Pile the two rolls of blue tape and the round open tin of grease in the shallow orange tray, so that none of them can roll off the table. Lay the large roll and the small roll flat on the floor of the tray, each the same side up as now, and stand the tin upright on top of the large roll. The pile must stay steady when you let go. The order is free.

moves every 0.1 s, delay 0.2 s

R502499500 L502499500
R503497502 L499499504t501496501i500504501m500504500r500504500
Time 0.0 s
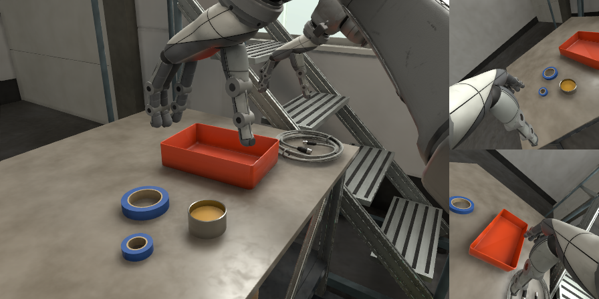C526 R539562466500600500416500554104t509490633i525612635m507613635r489613631e635510503 L496542349500600500584500446104t509510633i525388635m506387635r489387631e547530260

R506494505 L495500511t501493501i500507501m500507500r500507500
R511490510 L488502521t502490500i500510500m500510500r500510500
R516486515 L481504532t502490500i500510500m500511500r500510500
R520483518 L476506539t502490500i500510500m500511500r500511500
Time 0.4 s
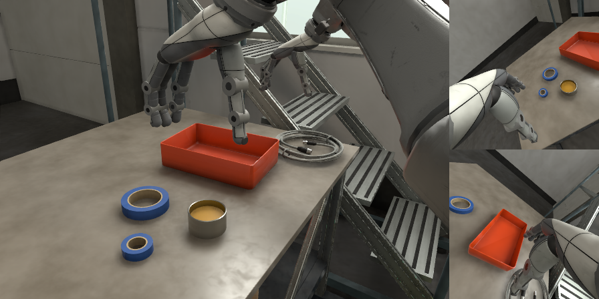C526 R540560468500600500416500554104t509490633i525612635m507613635r489613631e637509504 L493542353501600500584499446091t510503634i525396636m506394635r489394631e544530264

R521481520 L473506544t502491500i500510500m500511500r500511500
R522479520 L472506545t502490500i500510500m500511500r500511500
R523479520 L473506545t502490500i500510500m500511500r500511500
R523479521e526482509 L472507545t501491500i500504500m500505500r500505500
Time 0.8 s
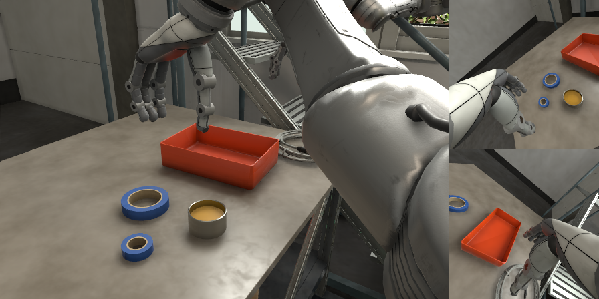C526 R548552476500600500416500554104t509490633i525612635m507613635r489613631e647504509 L482545370501600499584499445066t512490634i525409636m506409635r489408631e534532282

R522480520e527481508 L472506545t501497500i500504500m500504500r500505500
R522480520 L472506545t500497500i500503500m500502500
R522479520 L472507545t500497500i500504500r500502500
R522479520 L472507545t501486498i500509498m500505499
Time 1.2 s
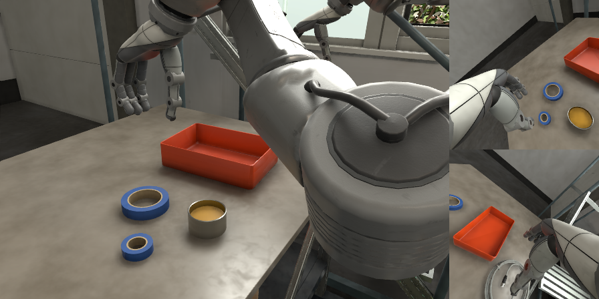C526 R557544485500600500416500554104t509490633i525612635m507613635r489613631e659496513 L470548388502600499584498445051t513483634i525415636m506416635r489416631e528532302

R522480520 L472506545t500499500i500501500m500501500
R522480520 L472506545t499503500i500498500
R522479519 L471507545
R521479519 L472507543m500499500
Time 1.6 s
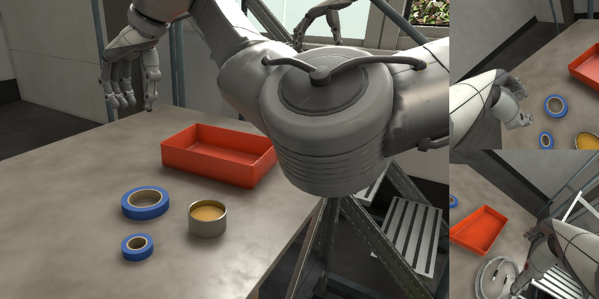C526 R566536493500600500416500554104t509490633i525612635m507613635r489613631e671490514 L457552407502600499584498445044t514478634i525418635m506418635r489416631e525528323

R520481518 L474506541
R516484514 L479504533
R512489509 L485502523
R507493505 L491501512
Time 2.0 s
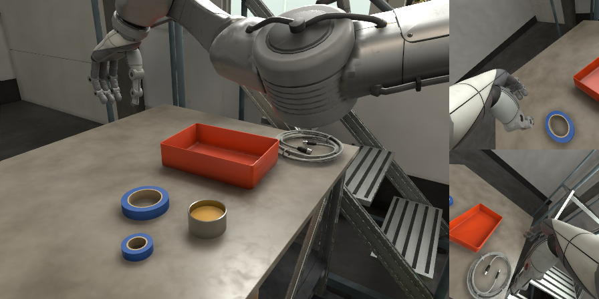C526 R573529501500600500416500554104t509490633i525612635m507613635r489613631e681484514 L446555424502600499584498445048t513481634i525417635m506417635r489416631e526520346

R503496501
hold
L502499497
hold
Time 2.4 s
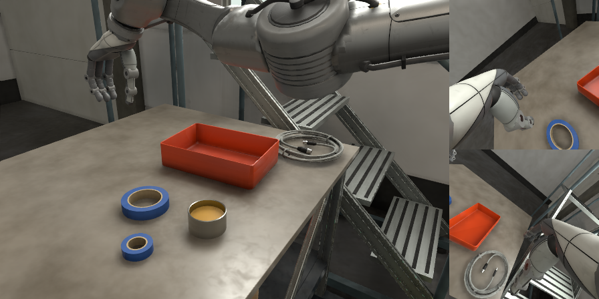C526 R575527503500600500416500554104t509490633i525612635m507613635r489613631e683483514 L443555428501600499584499445048t513481634i525417635m506417635r489416631e527517351

hold
hold
L502498498
L503497497
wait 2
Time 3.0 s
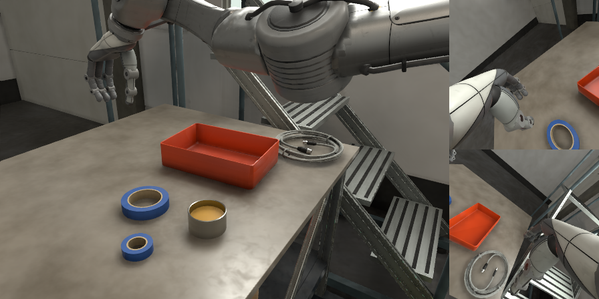C526 R575527503500600500416500554104t509490633i525612635m507613635r489613631e684483514 L443555428500600500584500446048t513481634i525417635m506417635r489416631e527518351

hold
L502499498
R502503498e497503500 L502502498e501501504
R502508498e497508500 L502507498e501506504
R501514499e497516500 L502513498e501513505
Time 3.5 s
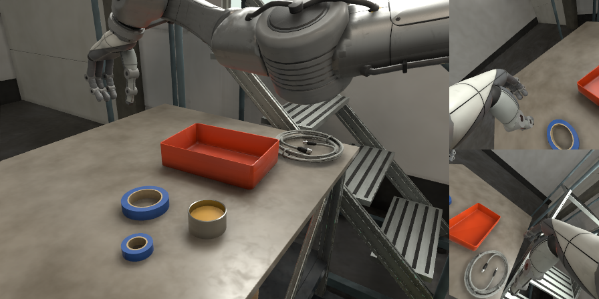C526 R575527503500600500416500554104t509490633i525612635m507613635r489613631e684483514 L444555427500600500584500445048t513481634i525417635m506417635r489416631e526519350

R501518499e496522501 L503517499e502518506
R501524500e496526501 L502523499e502522506
R501499500 L502497499
hold
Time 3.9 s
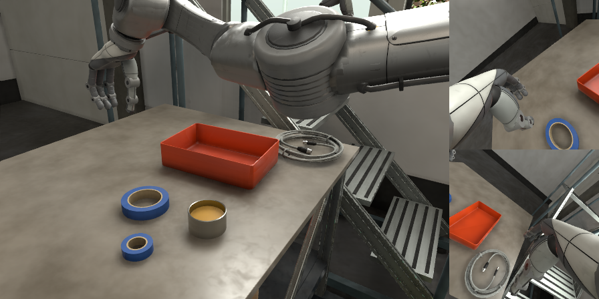C526 R575531503500600500416500554104t509490633i525612635m507613635r489613631e684486514 L444559427500600500584500445048t513481634i525417635m506417635r489416631e526522350

hold
hold
hold
R496498501
R490496504
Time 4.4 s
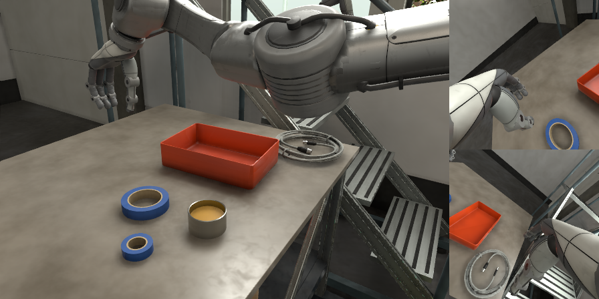C526 R575532503500600500416500554104t509490633i525612635m507613635r489613631e684486514 L444559427500600500584500445048t513481634i525417635m506417635r489416631e526522350

R480494508 L502499499
R471492512
R464491515
R461489516
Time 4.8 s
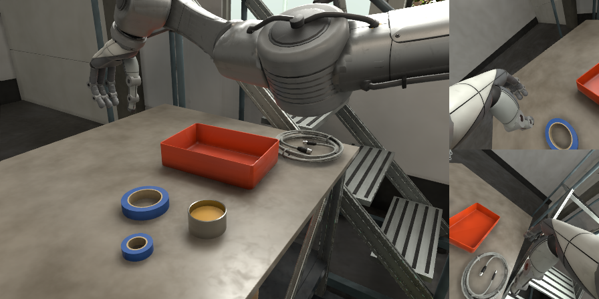C526 R568530506500600500416501554104t509490633i525612635m507613635r489613631e676487514 L444559427500600500584500446048t513481634i525417635m506417635r489416631e526522350

R461489517
R461488517
R461488517e459499492
R461488517
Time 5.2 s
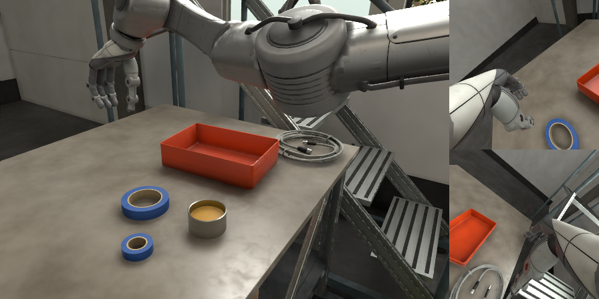C526 R551526514501600499416501554104t509490633i525612635m507613635r489613631e661488513 L444559427500600500584500445048t513481634i525417635m506417635r489416631e526522350

R461488517
R460488517
R460489517
R461488517
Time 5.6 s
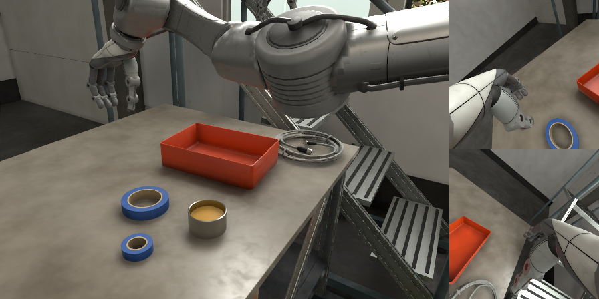C526 R534521521501600499416502554104t509490633i525612635m507613635r489613631e644487508 L444559427500600500584500446048t513481634i525417635m506417635r489416631e526523350

R464489516
R469490514
R477492510
R485494506
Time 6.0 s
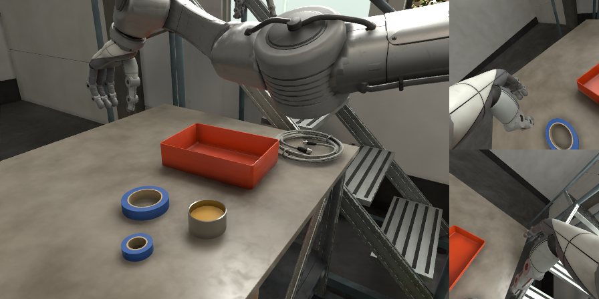C526 R519518528501600499416502554104t509490633i525612635m507613635r489613631e626486498 L444559427500600500584500445048t513481634i525417635m506417635r489416631e526523350

R493497503
hold
hold
hold
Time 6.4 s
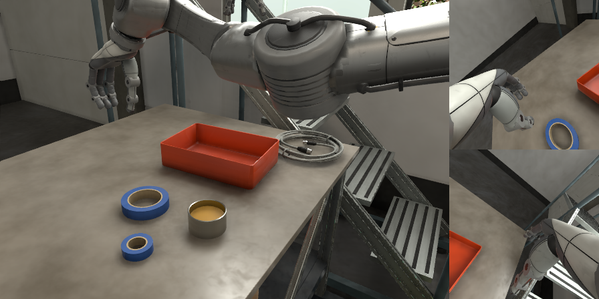C526 R514516530501600500416501554104t509490633i525612635m507613635r489613631e620485494 L444559427500600500584500445048t513481634i525417635m506417635r489416631e526523350

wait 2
R502498498
hold
R503498498
hold
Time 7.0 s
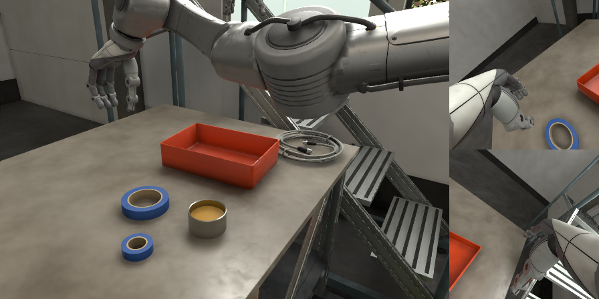C526 R514516530500600500416500554104t509490633i525612635m507613635r489613631e621485495 L444559427500600500584500445048t513481634i525417635m506417635r489416631e526523350

hold
hold
R501500498 L502501499
R501504498e495503496 L502504499e501502506
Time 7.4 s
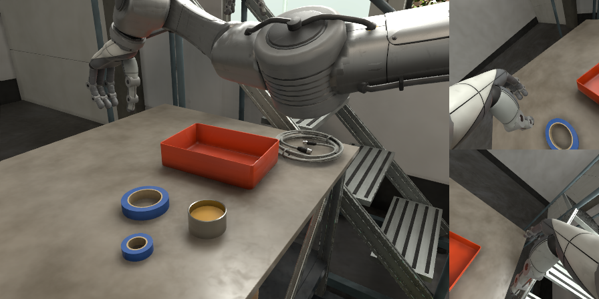C526 R514516530500600500416500554104t509490633i525612635m507613635r489613631e621485495 L444559427500600500584500445048t513481634i525417635m506417635r489416631e526523350

R501510499e495510496 L502510499e501509506
R502516499e494518496 L501516499e501515506
R501522499e494524496 L501522499e502520506
R501527499e495527497 L501526499e502522506
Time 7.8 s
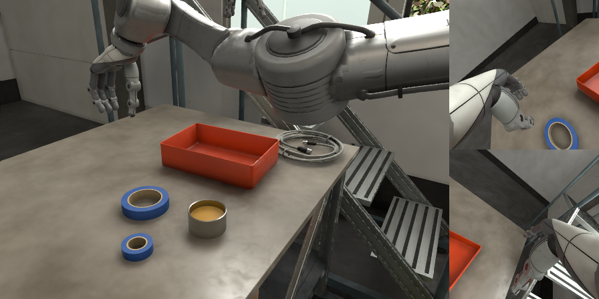C526 R514520530500600500416500554104t509490633i525612635m507613635r489613631e621488495 L444564427500600500584500445048t513481634i525417635m506417635r489416631e526527350

R501527499e495528497 L502527499e503523506
R502522499e495524497 L502522499e502521506
R502521498e495523496 L502520499e502520506
R502521498e495524496 L502520498e502520506
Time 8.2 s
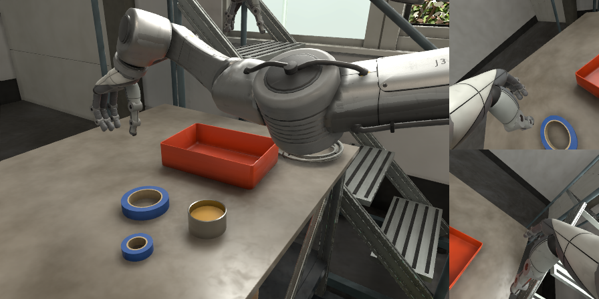C526 R514531530500600500416500554104t509490633i525612635m507613635r489613631e621498495 L444575427500600500584500445048t513481634i525417635m506417635r489416631e526537350

R502520499e494523496 L502520498e502519506
R501518499e494521496 L501518499e502517506
R502518499e494521496 L501518500e501517507
R502520499e494523496 L502520499e501520506
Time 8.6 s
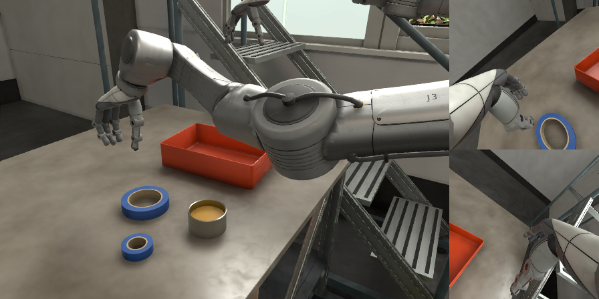C526 R514540530500600500416500554104t509490633i525612635m507613635r489613631e621507495 L444583427500600500584500446048t513481634i525417635m506417635r489416631e526545350

R502521499e494524496 L502521499e502521506
R501521499e494524496 L502521499e502520506
R501519499e494522496 L501519499e502518506
R501519499e495522496 L502519499e501518506
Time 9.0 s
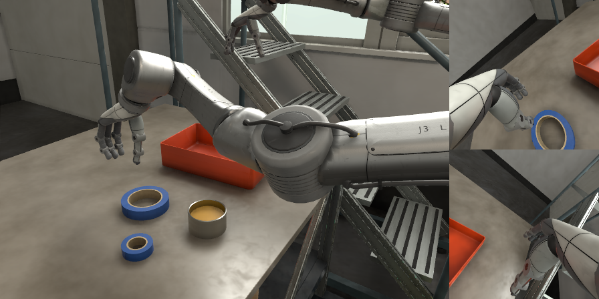C526 R514549530500600500416500554104t509490633i525612635m507613635r489613631e621516495 L444592427500600500584500446048t513481634i525417635m506417635r489416631e527554350

R501519498e495521496 L502518499e501518506
R501519498e495522496 L502519499e501518506
R502518499e495521496 L501518499e501518506
R502515499e494520495 L501515499e501517505
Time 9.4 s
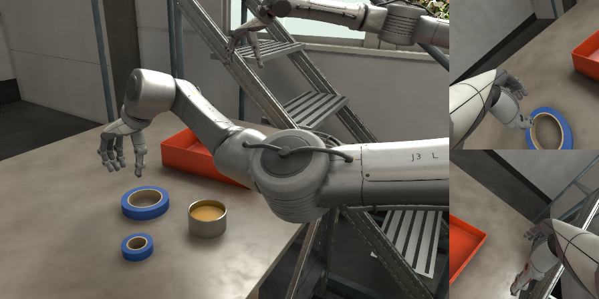C526 R514557530500600500416500554104t509490633i525612635m507613635r489613631e621524495 L444601427500600500584500445048t513481634i525417635m506417635r489416631e526563350

R502509499e494515495 L501509499e500512505
Le501503505
hold
hold
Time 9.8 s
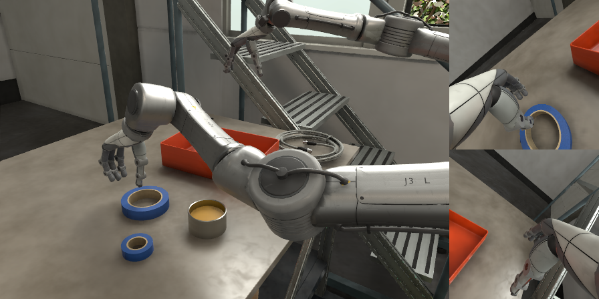C526 R514562530500600500416500554104t509490633i525612635m507613635r489613631e621530495 L444605427500600500584500445048t513481634i525417635m506417635r489416631e526568350

R501501499
hold
L502501499t500498500i500502500m500502500r500502500
L502507499t501495500i500505500m500505500r500505500
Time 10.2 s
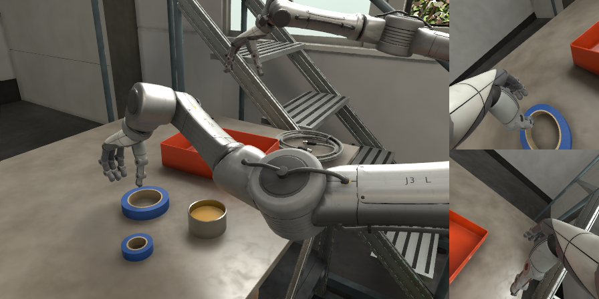C526 R514562530500600500416500554104t509490633i525612635m507613635r489613631e621530494 L444605427500600500584500445048t513481634i525417635m506417635r489416631e526568350

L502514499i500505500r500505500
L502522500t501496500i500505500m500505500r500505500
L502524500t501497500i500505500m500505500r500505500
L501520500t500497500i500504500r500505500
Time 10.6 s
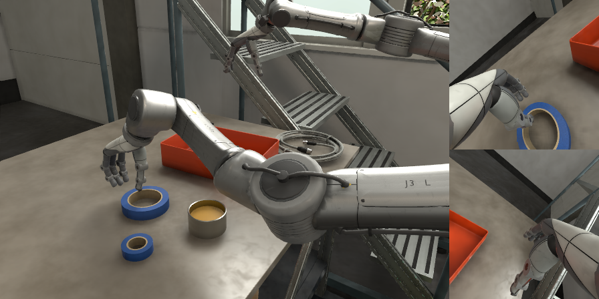C526 R514562530500600500416500554104t509490633i525612635m507613635r489613631e621530494 L444611427500600500584500446038t514477634i525422635m506422635r489421631e527571350

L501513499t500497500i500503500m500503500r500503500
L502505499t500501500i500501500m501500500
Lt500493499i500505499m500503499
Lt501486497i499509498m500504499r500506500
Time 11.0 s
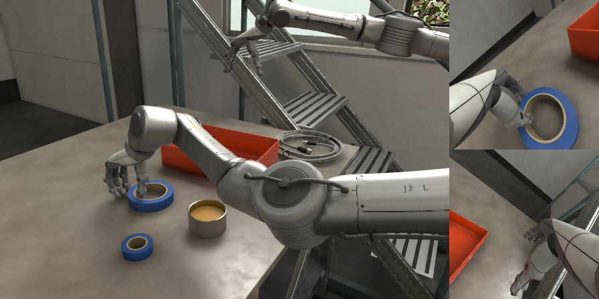C526 R514562530500600500416500554104t509490633i525612635m507613635r489613631e621530494 L444617427500600500584500445032t515474634i525426636m507426635r489426631e528573351

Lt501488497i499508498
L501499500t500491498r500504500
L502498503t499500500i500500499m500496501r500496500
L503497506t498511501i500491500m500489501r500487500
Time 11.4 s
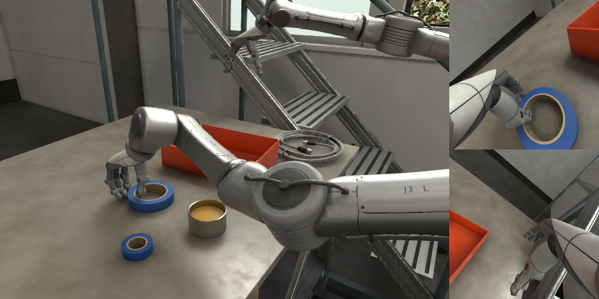C526 R514562530500600500416500554104t509490633i525612635m507613635r489613631e621530494 L444617428500600500584500446021t516467632i524429635m507430634r489431631e528573351

L505497511t497517502i500486501m500485501r500484500
L505497514t497517501i500487501r500488500
L505499514r500494500
L505500511501500501500t500503500i500498500
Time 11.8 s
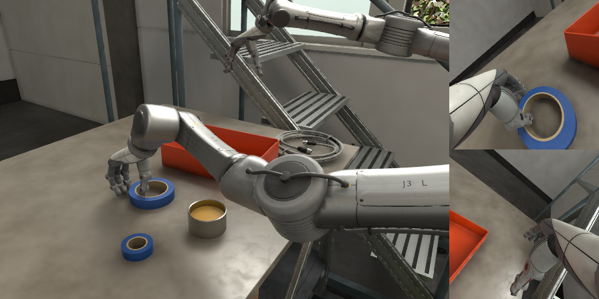C526 R514562530500600500416500554104t509490633i525612635m507613635r489613631e621530494 L445617432500600500584499446050t513482634i524416636m507416635r489416631e529572356

L504500505
hold
hold
hold
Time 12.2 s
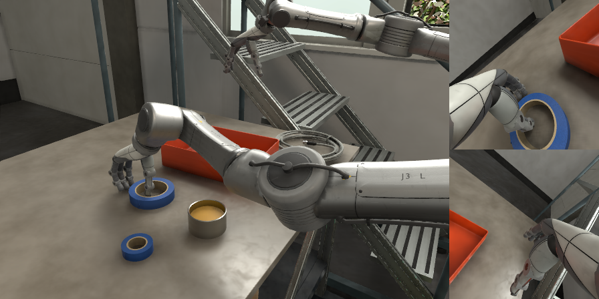C526 R514562530500600500416500554104t509490633i525612635m507613635r489613631e621530494 L446617435500600500584501446055t513485634i524414636m507414635r489414631e531571359

hold
L502498501
L502497503
L502498505
L501500505499500500500
L502500503
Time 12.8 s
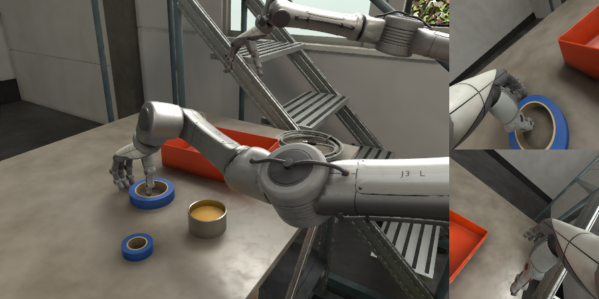C526 R514562530500600500416500554104t509490633i525612635m507613635r489613631e621530494 L446617437500600500584500446055t513485634i524414636m507414635r489414631e531570361

hold
hold
hold
Lt500497500i500502500m500502500r500502500
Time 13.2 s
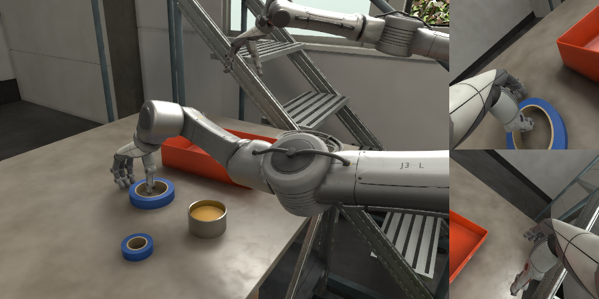C526 R514562530500600500416500554104t509490633i525612635m507613635r489613631e621530494 L445617438500600499584500446055t513485634i524414636m507414635r489414631e532568364

Lt501494500i500505500m500505500r500505500
Li500505500m500505500r500505500
Lt501495500i500506500m500505500r500505500
Lt501496500i500506500m500505500r500505500
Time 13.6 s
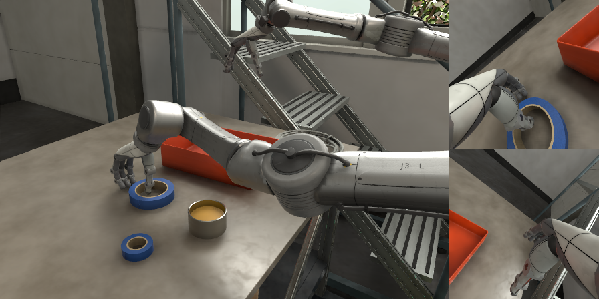C526 R514562530500600500416500554104t509490633i525612635m507613635r489613631e621530494 L445617438500600499584500446046t514480634i524418636m507418635r489418632e532568364

Lt501496500i500506500m500505500r500505500
Lt501496500i500506500m500505500r500505500
Lt501496500i500506500m500505500r500505500
Lt501496500i500506500m500505500r500505500
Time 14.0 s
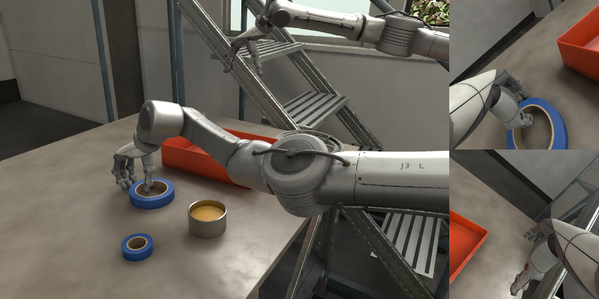C526 R514562530500600500416500554104t509490633i525612635m507613635r489613631e621530494 L445617438500600499584500446034t514475634i524425636m506424635r489424631e532568364

Lt501496500i500506500m500505500r500505500
Lt501496500i500506500m500505500r500505500
Lt501495500i500506500m500505500r500506500
Lt501496500i500506500m500505500r500506500
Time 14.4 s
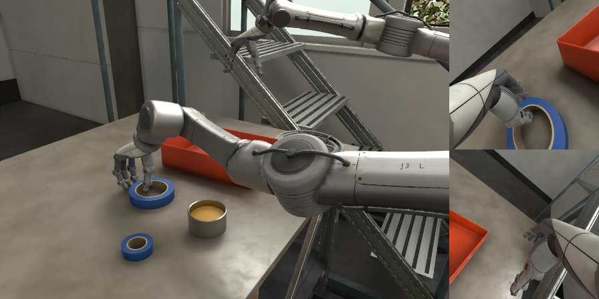C526 R514562530500600500416500554104t509490633i525612635m507613635r489613631e621530494 L445617438500600499584500446023t515471634i524433636m506431636r489430632e532568364

Lt501496500i500506500m500505500r500506500
Lt501496500i500507499m500505500r500506500
Lt500499500i500501499m500506500r500506500
Lt501494498i500505498m500502499r500506500
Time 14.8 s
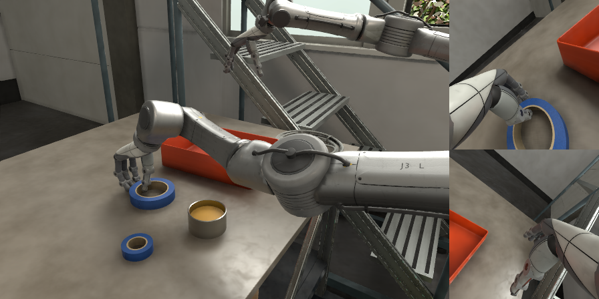C526 R514562530500600500416500554104t509490633i525612635m507613635r489613631e621530494 L445617438500600499584500446014t516467635i525438636m506436636r489438632e532568364

Lt502483495i498510497m500503498r500505500
Lt503473490i498515494m500506496
Lt503470489i497517493m499508496
Lt503471489i497517493r500506497
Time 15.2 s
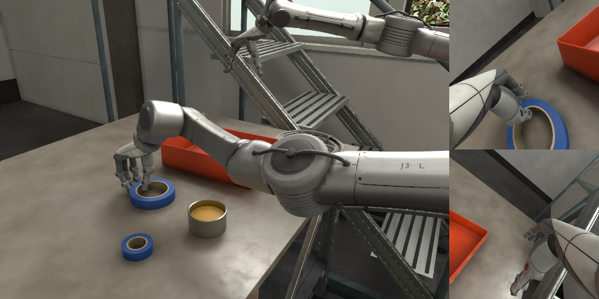C526 R514562530500600500416500554104t509490633i525612635m507613635r489613631e621530494 L445617438500600499584500446011t516466634i525440636m507438635r489443632e532568364

Lt503471489m499508496
Lt503471488
Lt503471489r500504498
L502498498t503471489
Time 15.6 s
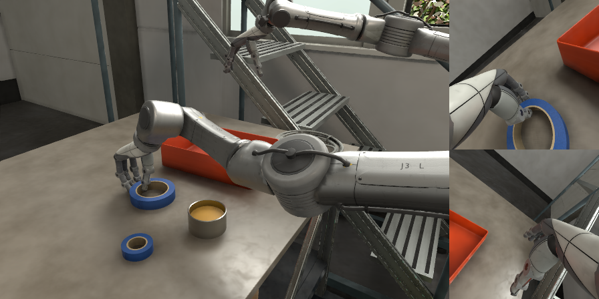C526 R514562530500600500416500554104t509490633i525612635m507613635r489613631e621530494 L445617438500600500584500446010t516466634i526440636m506438635r489444631e532568364

L502492498t503471489
L503483499t503471489
L505470500t503471489
L510461504t503471489
L519457511t503471489
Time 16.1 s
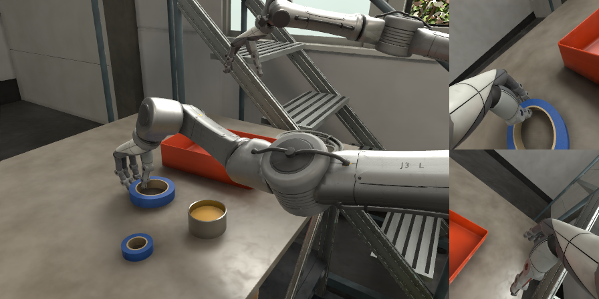C526 R514562530500600500416500554104t509490633i525612635m507613635r489613631e621530495 L445613438500600500584500446010t516466634i526440636m506438635r489445631e531566363

L528459519t503471489
L536468527t503471489
L542479532t503471489
L545490534500500499500t503471489i496517493e510499517
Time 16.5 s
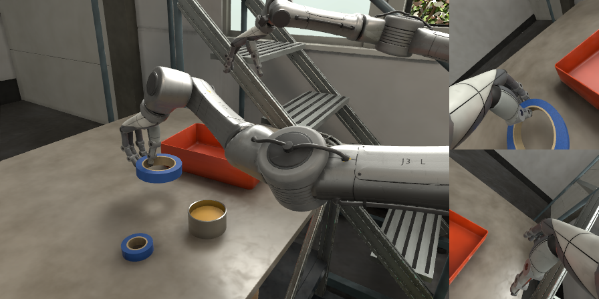C526 R514562530500600500416500554104t509490633i525612635m507613635r489613631e621530494 L453596444499600500584501446010t516466634i526440636m506438635r489445631e531563363

L546496535t503471489m500507497
L546498534t503471488
L547498535t503471488i497518492r500503499
L546498535t503471488
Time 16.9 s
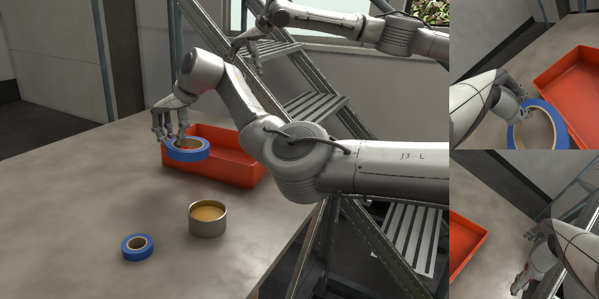C526 R514562530500600500416500554104t509490633i525612635m507613635r489613631e621530494 L471593459500600500584500446010t516466634i524440636m506438635r489445631e535565370

L545498534t503471489
L543498533t503471489
L540499530t503471489
L531499523t502471488
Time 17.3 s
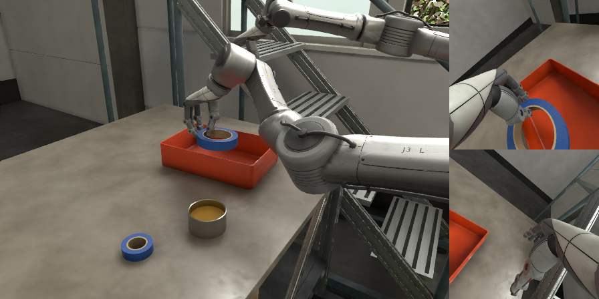C526 R514562530500600500416500554104t509490633i525612635m507613635r489613631e621530494 L490592474500600500584500446010t516465634i524440636m506438635r488445631e542565380

R501499498 L522498515t502471488
L511499506t502471488
L504499500501501499500t502471488
Lt502471488
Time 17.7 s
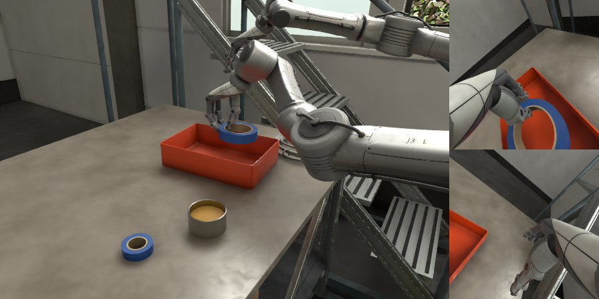C526 R515562530500600500416500554104t509490633i525612635m507613635r489613631e621530494 L501593483500600500584500446010t516466634i524440636m506438635r488445631e548564386

Lt502471488
L501498499500500500500t502471488
Lt502471489
L501503498t502471489
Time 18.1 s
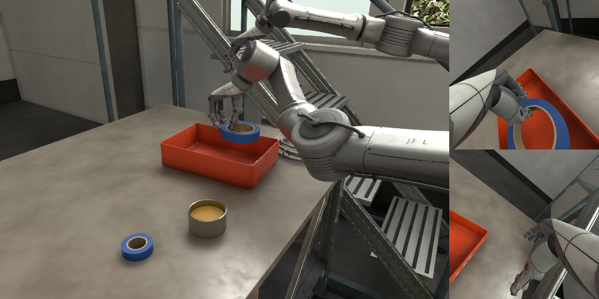C526 R514562530500600500416500554104t509490633i525612635m507613635r489613631e621530495 L501593483501600501584500445010t516465634i524440636m506438635r488445631e547565386

L500512498t502471488
L499525498t502471488
L498537498t502471488e505515500
L498541499500499501500t502471488e506516500
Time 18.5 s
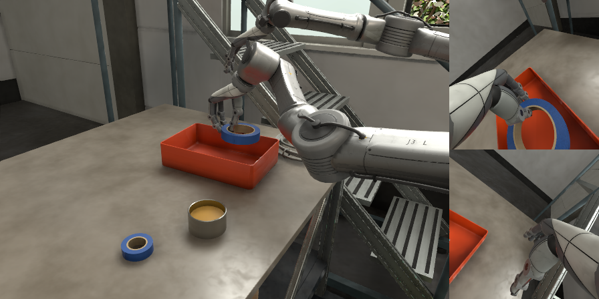C526 R515562530500600500416500554104t509490633i525612635m507613635r489613631e621530494 L501596484500600500584500445010t516466634i524440636m506438635r488445631e548567386

L499537498t501471488
L500527498500500500500t501471488
L500517498t501471488
L500508499t501471488
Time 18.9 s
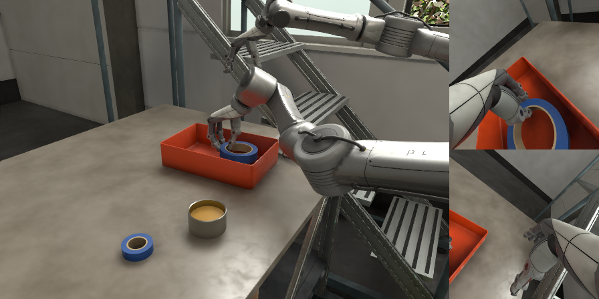C526 R514562530500600500416500554104t509490633i525612635m507613635r489613631e621530494 L500612484500600500584500446010t516465634i524440636m506438635r488445631e550574385

Lt501471488
L501500498t501471489
Lt501471489
Lt501471488
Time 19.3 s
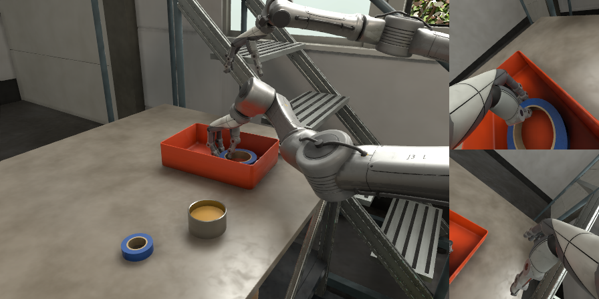C526 R515562530500600500416500554104t509490633i525612635m507613635r489613631e621530494 L500616484500600500584500446010t516465634i524440636m506438635r488445631e550575385

Lt500485496i499509497m500504499r500502499
L501499498t500499500i500501500m500501500r500500501
L501498498t500501500i500499500m500499500r500499500
hold
L500493498t500500499i500499499m500499499r500499499
L500485498m500499500r500498500
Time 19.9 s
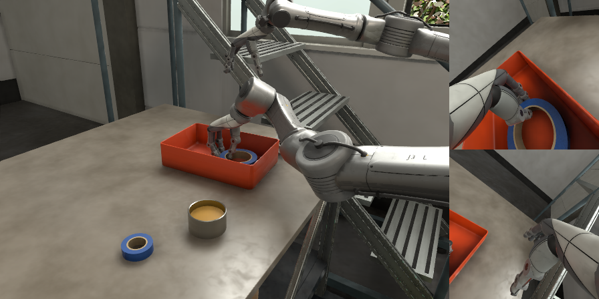C526 R515562530500600500416500554104t509490633i525612635m507613635r489613631e621530494 L500616484500600500584500446014t515468634i524438636m506437636r488444632e550575385

L499473495t499504500i499495500m500495500r500495500
L497462489t499507500i500489500m500492500r500488500
L492458478t499508500i500487500m500489500r500483500
L487463465t499508500i501488500m500489500r500487500
